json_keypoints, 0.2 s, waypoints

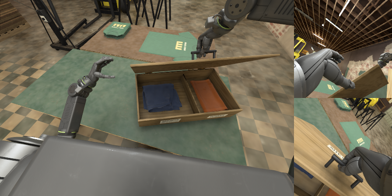R 554 -173 398, -25 -6 -96, 93 25 -26, 0, tips 12 37 103, 18 42 105, 4 40 102, -11 38 102, -24 45 92. L 466 230 351, 25 -97 0, -74 -19 -64, 70, tips 13 2 105, 18 -81 105, 3 -80 106, -11 -81 102, -23 -82 89. Base. Head 8 58. Camera 121 10 675, 52 7 -85, 14 -99 0
{"right": {"points": [584.9, -165.3, 513.9, 545.0, -175.4, 400.7, 563.7, -170.3, 395.4], "thumb": [12.4, 36.5, 103.5], "index": [17.6, 41.5, 105.1], "middle": [4.2, 40.4, 102.5], "ring": [-10.8, 37.5, 102.0], "little": [-23.6, 45.1, 92.2]}, "left": {"points": [435.7, 346.6, 351.2, 432.6, 221.7, 322.2, 499.4, 239.2, 380.4], "thumb": [12.9, 2.4, 104.7], "index": [17.7, -80.6, 105.5], "middle": [3.5, -80.5, 105.7], "ring": [-10.8, -81.2, 102.3], "little": [-23.1, -81.6, 89.1]}, "base": [0.0, 0.0, 0.000], "head": [0.139, 1.011]}

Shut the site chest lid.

{"right": {"points": [566.2, -170.6, 502.1, 528.6, -180.0, 388.1, 547.4, -175.1, 383.2], "thumb": [18.5, 65.5, 86.6], "index": [15.6, 21.7, 94.3], "middle": [4.2, 37.1, 100.7], "ring": [-10.2, 36.2, 101.0], "little": [-20.9, 39.2, 90.1]}, "left": {"points": [435.8, 346.2, 350.9, 432.7, 221.3, 322.2, 499.5, 238.9, 380.5], "thumb": [13.0, 2.3, 104.7], "index": [17.7, -80.8, 105.4], "middle": [3.5, -80.7, 105.7], "ring": [-10.7, -81.4, 102.3], "little": [-23.8, -81.5, 89.6]}, "base": [-0.1, 0.1, 0.000]}
